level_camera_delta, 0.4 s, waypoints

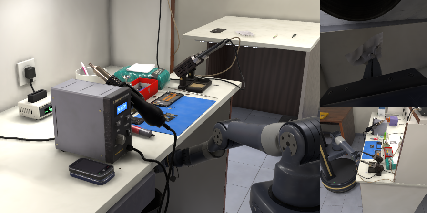R -88 879 1642, -97 21 13, -12 9 -99, 2. Camera 1314, 0 35 94, 100 0 0

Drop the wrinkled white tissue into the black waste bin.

R486456496492495518503
